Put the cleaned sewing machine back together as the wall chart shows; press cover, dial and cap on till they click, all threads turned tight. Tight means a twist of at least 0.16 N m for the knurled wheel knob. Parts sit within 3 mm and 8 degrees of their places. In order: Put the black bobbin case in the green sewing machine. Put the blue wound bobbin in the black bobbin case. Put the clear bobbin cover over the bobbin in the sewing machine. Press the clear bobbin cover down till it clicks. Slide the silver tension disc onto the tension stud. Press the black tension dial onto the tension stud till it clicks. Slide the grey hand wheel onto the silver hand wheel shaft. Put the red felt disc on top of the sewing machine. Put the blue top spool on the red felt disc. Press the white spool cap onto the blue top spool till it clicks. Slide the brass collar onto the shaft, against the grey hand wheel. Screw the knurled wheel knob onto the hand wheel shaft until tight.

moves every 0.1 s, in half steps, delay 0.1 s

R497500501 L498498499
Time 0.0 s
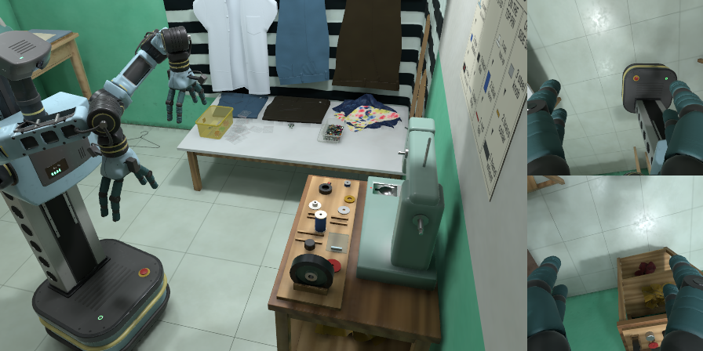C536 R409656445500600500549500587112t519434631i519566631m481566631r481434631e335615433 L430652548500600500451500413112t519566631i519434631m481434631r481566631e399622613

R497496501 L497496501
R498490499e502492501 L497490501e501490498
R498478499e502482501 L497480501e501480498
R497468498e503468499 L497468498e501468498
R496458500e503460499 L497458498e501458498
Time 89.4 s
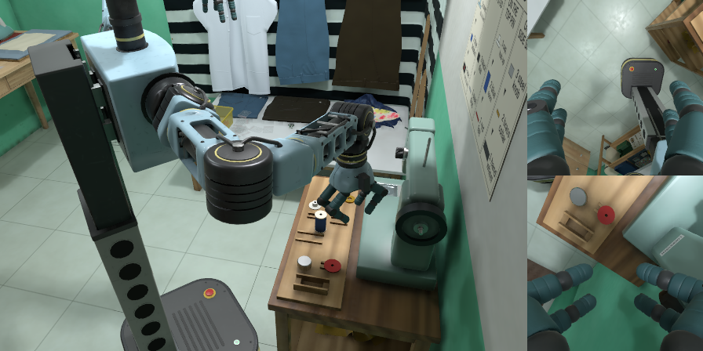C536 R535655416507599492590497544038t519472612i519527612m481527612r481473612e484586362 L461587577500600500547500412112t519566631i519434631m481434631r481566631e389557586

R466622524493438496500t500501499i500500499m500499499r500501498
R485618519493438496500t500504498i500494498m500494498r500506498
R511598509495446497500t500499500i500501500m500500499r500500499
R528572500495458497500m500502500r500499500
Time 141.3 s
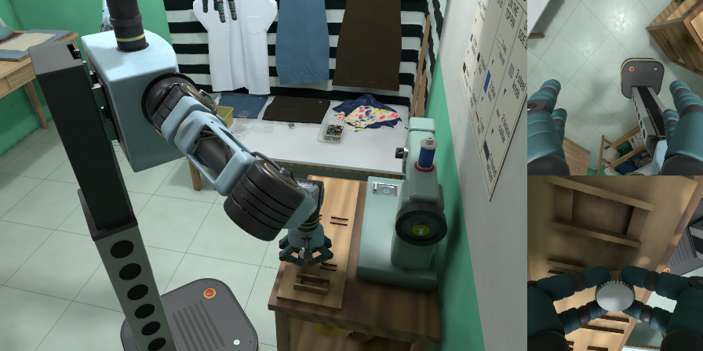C536 R513696425499600506400498504009t519487607i519513607m481513608r481487608e492597366 L461587577500600500547500412112t519566631i519434631m481434631r481566631e389557586

R523422476547520506500
R527434476547520506500
R531442474545518505500
R537448470544518504500
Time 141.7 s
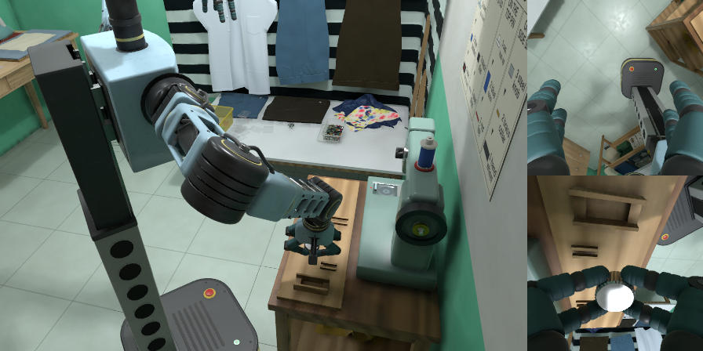C536 R517682422497593537402491515009t519487607i519513607m481513608r481487608e477582360 L461587577500600500547500412112t519566631i519434631m481434631r481566631e389557586

R541452464544518504500e453500485
R546452459549520507500e458518485
R551448455553522507500
R557444452560524508500
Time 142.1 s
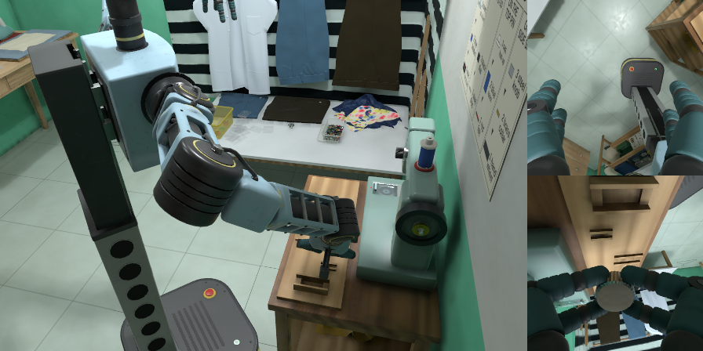C536 R525673415500579561404482523009t519487607i519513607m481513608r481487608e470583357 L461587577500600500548500412112t519566631i519434631m481434631r481566631e389557586

R562438450564526509500
R565436449567526508500
R568438453568526506500
R571448460565526507500
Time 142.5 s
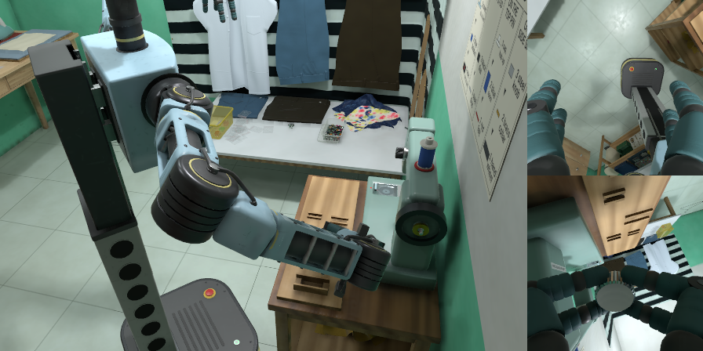C536 R535663408507554584409469527009t519487607i519513607m481513608r481487608e469588357 L461587577500600500547500412112t519566631i519434631m481434631r481566631e389557586

R574460466564526509500
R580474472560524508500
R586484477553522507500
R589490484545520505500
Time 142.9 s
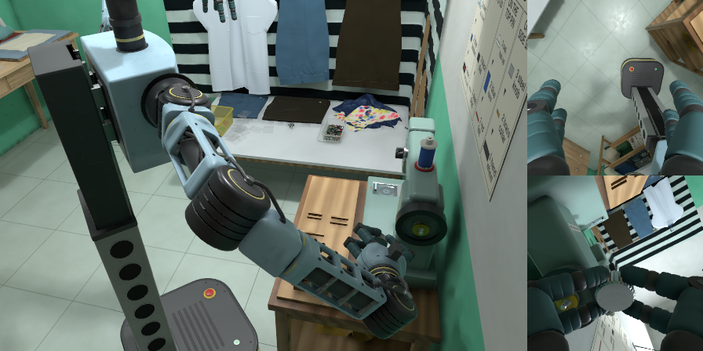C536 R549656402519520596415454526009t519487607i519513607m481513608r481487608e479595360 L461587577500600500547500412112t519566631i519434631m481434631r481566631e389557586

R590494491536516504500
R579496499526512503500e579550563
R566500505515506502500e554554555
R539502508508504502500e529536535
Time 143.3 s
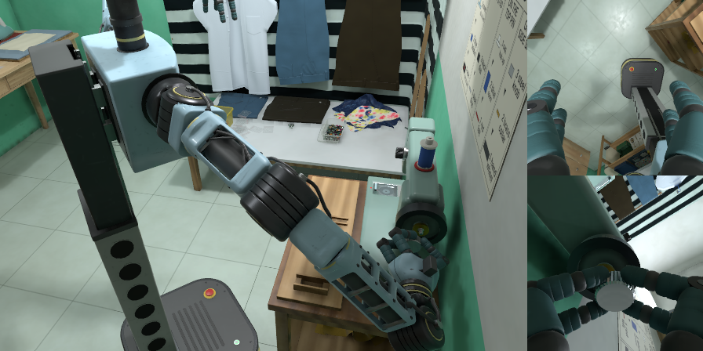C536 R565654399527501596418448523009t519487607i519513607m481513608r481487608e497602370 L461587577500600500547500412112t519566631i519434631m481434631r481566631e389557586

hold
hold
R496500503
hold
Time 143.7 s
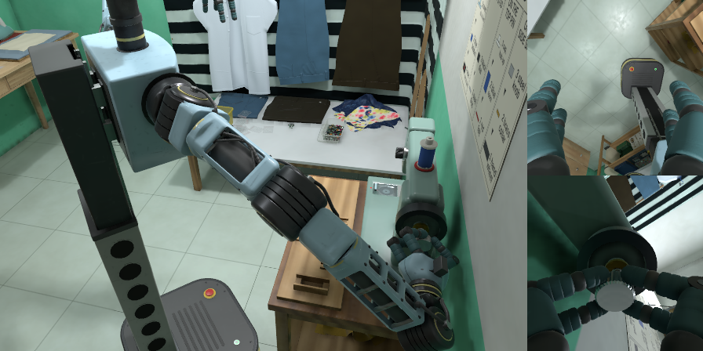C536 R569654400528499596418447523009t519487607i519513607m481513608r481487608e501607374 L461587577500600500547500412112t519566631i519434631m481434631r481566631e389557586

hold
hold
R496498503
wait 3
R498498503
R498496508
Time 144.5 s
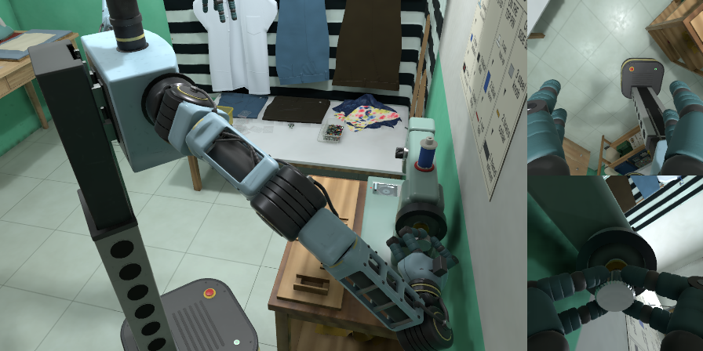C536 R569654400528499596419447523009t519487607i519513607m481513608r481487608e501606374 L461587577500600500547500412112t519566631i519434631m481434631r481566631e389557586

R499496511498500499500
R498496512
R498496512
R498496512
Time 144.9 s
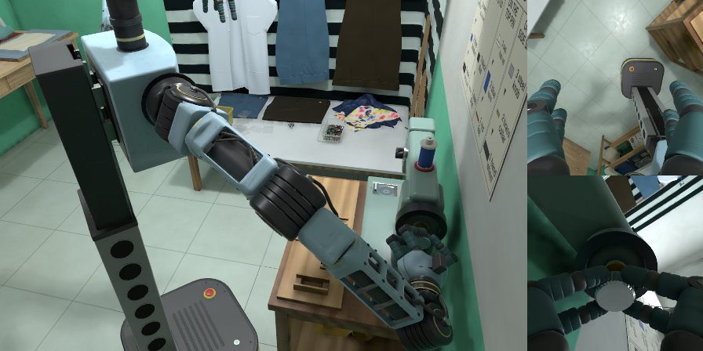C536 R569654402528499596419447523009t519487607i519513607m481513608r481487608e500605373 L461587577500600500547500412112t519566631i519434631m481434631r481566631e389557586

R499496511
R500498512
R500498512
R502498513
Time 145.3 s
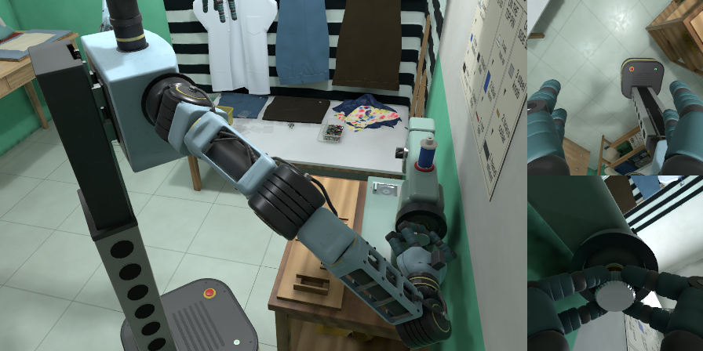C536 R569654403528499596419447523009t519487607i519513607m481513608r481487608e500605373 L461587577500600500547500412112t519566631i519434631m481434631r481566631e389557586

R500498512
hold
R497498501
hold
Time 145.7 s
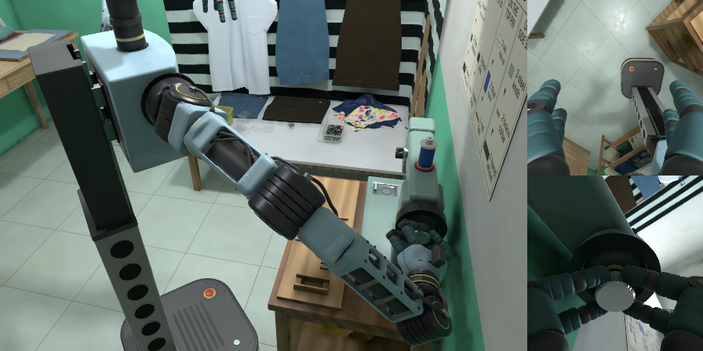C536 R570654405528499596419447523009t519488607i519513607m481513608r481487608e500605373 L461587577500600500547500412112t519566631i519434631m481434631r481566631e389557586

hold
hold
hold
hold
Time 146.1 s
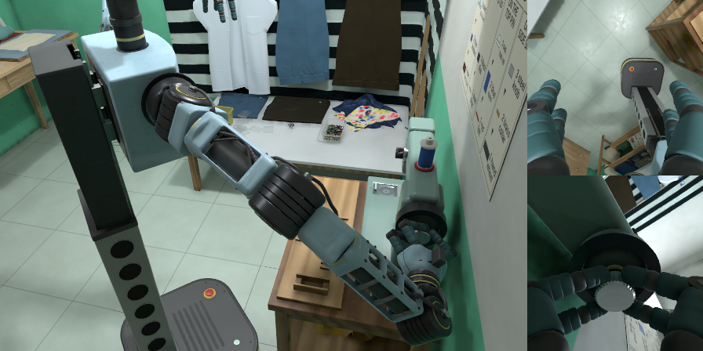C536 R570654405528499596419447523009t519488607i519513607m481513608r481487608e500605373 L461587577500600500548500412112t519566631i519434631m481434631r481566631e389557586

R496498503
R498498503502500505500
R498498503512498539500
R498498503522498579500
